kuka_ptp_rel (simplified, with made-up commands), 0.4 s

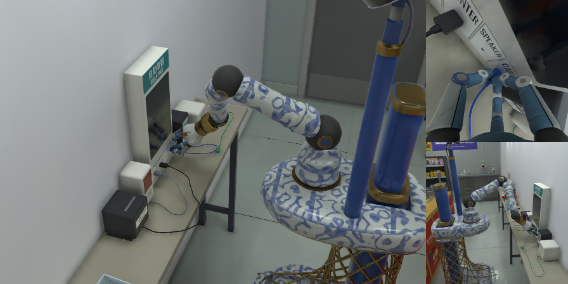R joints -12 58 -41 116 -42 -47 114, 608 -166 845, 71 -5 -71, 26 -91 33, 9, tips 0 -16 146, -4 -1 136, -15 9 146. Torso joints 556. Base. Camera 64 1328 1977, 21 -79 -57, -97 -26 0

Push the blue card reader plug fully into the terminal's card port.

PTP_REL {A1 -0.68, A2 -0.08, A3 -1.35, A4 2.45, A5 0.41, A6 -2.24, A7 -0.72}
GRIP(11.2)
SET_thumb({thumb_x 0.0, thumb_y -5.8, thumb_z 0.5})
SET_index({index_x 3.4, index_y 2.1, index_z 0.7})
SET_middle({middle_x -4.6, middle_y 1.7, middle_z 0.7})
SET_base({forward 0.3, left 0.1, turn_left 0.05})
